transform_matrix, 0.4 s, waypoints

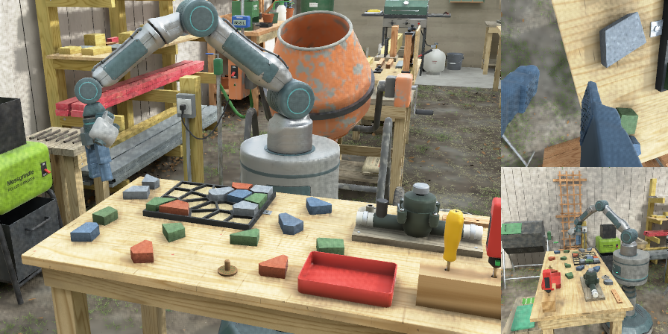R 368 -524 71, 14 16 -98, 65 73 21, 55. Base. Camera 1851 46 625, -94 -9 -33, -10 100 -1
matrix: -0.747 0.649 0.141 0.368 0.664 0.731 0.157 -0.524 -0.001 0.211 -0.978 0.071; gripper: 0.055
base: 0.000 0.000 0.000

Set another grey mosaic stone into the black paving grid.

matrix: -0.386 0.909 0.160 0.371 0.923 0.380 0.064 -0.476 -0.002 0.172 -0.985 0.073; gripper: 0.057
